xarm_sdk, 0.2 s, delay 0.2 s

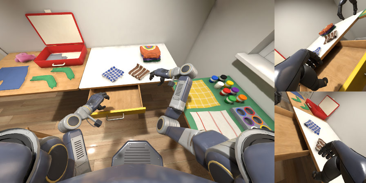R 550 -128 852, 15 19 -97, 60 76 24, 52, tips 15 13 125, 21 80 126, 4 81 125, -12 81 121, -27 83 109. L 394 207 821, 40 -13 -91, -86 29 -42, 42, tips 15 -18 124, 21 -75 125, 4 -75 125, -12 -76 122, -27 -78 109. Base. Head 0 54. Camera 105 0 1351, 58 0 -81, 0 -100 0
right.set_servo_cartesian([549.5, -128.2, 852.4, 165.9, 0.1, 141.4])
right.set_gripper_position(463)
right.move_thumb(15.0, 13.2, 124.6)
right.move_index(21.2, 80.4, 125.6)
right.move_middle(4.1, 80.5, 125.2)
right.move_ring(-12.5, 80.6, 121.3)
right.move_little(-27.2, 82.6, 109.1)
left.set_servo_cartesian([393.6, 206.7, 821.2, -155.1, 0.1, -108.7])
left.set_gripper_position(368)
left.move_thumb(15.2, -18.5, 124.2)
left.move_index(21.3, -74.7, 125.0)
left.move_middle(4.1, -75.5, 125.3)
left.move_ring(-12.3, -75.9, 121.8)
left.move_little(-27.5, -77.6, 108.9)
base.move(0.0, 0.0, 0.0)
head.move(0.1, 54.4)

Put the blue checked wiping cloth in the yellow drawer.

right.set_servo_cartesian([549.1, -128.4, 851.7, 165.9, 0.0, 141.4])
right.move_thumb(14.9, 13.3, 124.6)
right.move_index(20.7, 80.8, 124.9)
right.move_middle(3.8, 80.9, 125.1)
left.set_servo_cartesian([417.5, 219.7, 827.8, -156.2, 0.0, -110.8])
left.set_gripper_position(294)
left.move_thumb(15.2, -23.5, 124.2)
left.move_index(21.3, -70.7, 125.0)
left.move_middle(4.1, -70.5, 125.3)
left.move_ring(-12.3, -70.9, 121.8)
left.move_little(-27.5, -72.6, 108.9)
base.move(0.1, 0.0, 0.0)
head.move(0.2, 54.4)
